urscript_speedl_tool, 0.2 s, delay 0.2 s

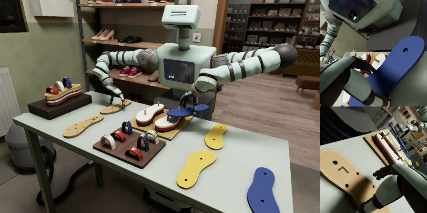R -231 444 1052, -1 100 -4, 88 -1 -48, 80, tips 13 -7 104, 17 86 105, 3 86 105. L 147 381 856, -5 100 -2, 52 1 -85, 65, tips 13 -1 104, 18 -76 105, 3 -80 105. Base. Camera 473, 1 40 92, 100 -3 0

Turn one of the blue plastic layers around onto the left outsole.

speedl(in_tool([0.000, 0.000, 0.000, 0.00, 0.00, 0.00]), a=5) # right
rq_move(1) # right
set_thumb([0.000, 0.000, 0.000]) # right
set_index([0.000, 0.000, 0.000]) # right
set_middle([0.000, 0.000, 0.000]) # right
speedl(in_tool([-0.068, -0.078, 0.007, -0.05, 0.04, -0.73]), a=5) # left
rq_move(96) # left
set_thumb([0.000, 0.000, 0.000]) # left
set_index([0.000, 0.000, 0.000]) # left
set_middle([0.000, 0.000, 0.000]) # left
set_base([0.000, 0.000, 0.00])
